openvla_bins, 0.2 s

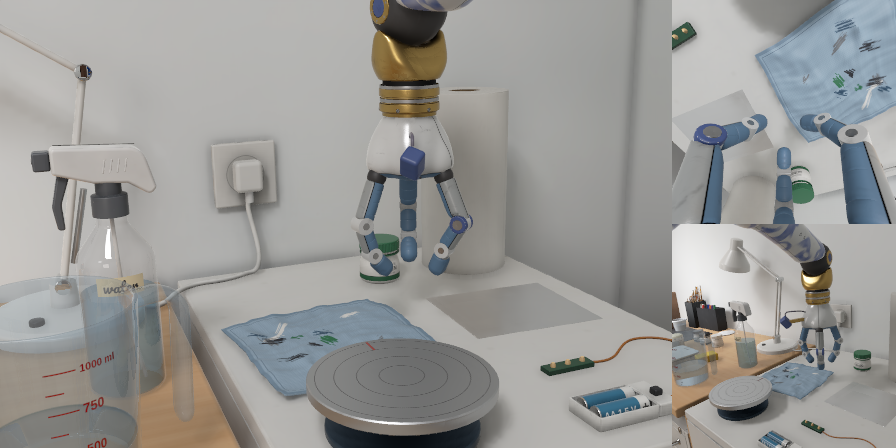R 77 34 793, 3 97 25, -83 -12 54, 44, tips 0 -30 147, 26 15 147, -26 15 147. Camera 308, -3 -97 -25

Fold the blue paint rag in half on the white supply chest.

126 140 129 128 129 126 79 128 128 128 128 128 128 128 128 128
